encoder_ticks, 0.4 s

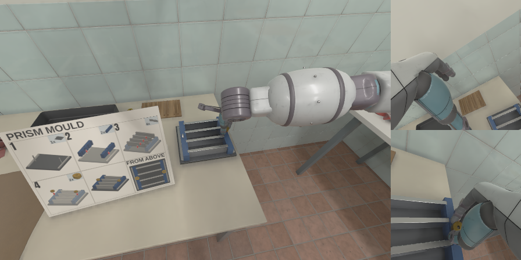R joints 112 57 -104 129 42 -88 110, 622 -231 76, 1 2 -100, 85 -52 -1, 18, tips 21 37 153, 29 73 154, 5 77 154. L joints 130 16 -59 96 69 -115 69, 665 -72 588, 0 0 -100, -100 0 0, 119, tips 22 14 152, 30 -130 154, 6 -130 154. Torso joints 461. Base. Head -11 49. Camera 204 -15 576, 65 -13 -75, -20 -98 0
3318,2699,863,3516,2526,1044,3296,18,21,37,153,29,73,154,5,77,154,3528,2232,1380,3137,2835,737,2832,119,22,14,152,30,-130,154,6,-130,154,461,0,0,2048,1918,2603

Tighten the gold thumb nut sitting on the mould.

3332,2640,857,3484,2603,921,3471,3,24,61,145,29,57,148,6,68,151,3530,2231,1382,3137,2836,736,2832,119,22,14,152,30,-130,154,6,-130,154,460,0,0,2048,1919,2604
